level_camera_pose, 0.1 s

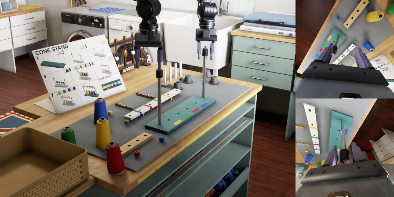R 252 517 1775, -6 93 -37, 99 1 -14, 44. L -1 454 1460, -1 100 0, -99 -1 11, 70. Base. Camera 742, 0 37 93, 100 1 0
R563629694494593463599501486044 L500614615499600500401499511070 B500500500

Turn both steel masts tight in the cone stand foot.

R563629694502599486598501518044 L508620620500600500401500511044
